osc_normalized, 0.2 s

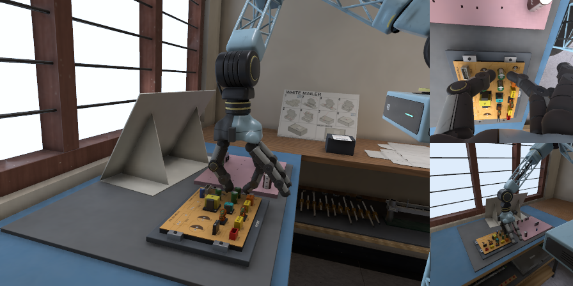R 511 176 69, -8 -1 -100, -100 -4 8, 22, tips 0 -24 176, 30 115 165, 0 21 177, -30 115 164. Base. Camera 346 827 330, 33 -92 -23, -94 -35 6

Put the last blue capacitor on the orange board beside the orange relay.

[-0.007, -0.023, 0.073, 0.000, 0.001, -0.007, 0.74, 0.000, 0.000, 0.000, 0.000, 0.000, 0.000, 0.000, 0.004, 0.006, 0.000, 0.000, 0.000, 0.000, 0.000, 0.000]
